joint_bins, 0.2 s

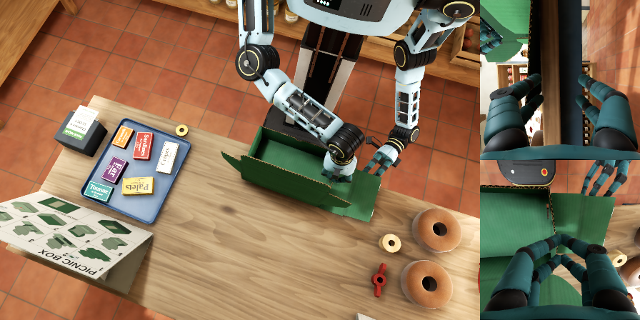R joints 48 -10 -70 66 44 -85 -23, 415 139 981, 0 14 -99, 1 99 14, 0, tips 19 -3 129, 19 6 131, -19 6 131, -19 -3 130. L joints -15 -3 34 49 119 -73 -148, 334 261 827, 92 -38 -6, -5 3 -100, 52, tips 18 34 131, 19 -35 131, -19 -34 131, -19 34 131. Torso joints 888. Base. Camera 797 9 1960, -31 -15 -94, -35 94 -3

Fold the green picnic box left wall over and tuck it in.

128 128 128 128 128 128 128 0 128 128 128 128 128 128 128 128 128 128 128 128 127 128 128 129 128 128 128 119 128 128 128 128 128 128 128 128 128 128 128 128 128 128 128 128
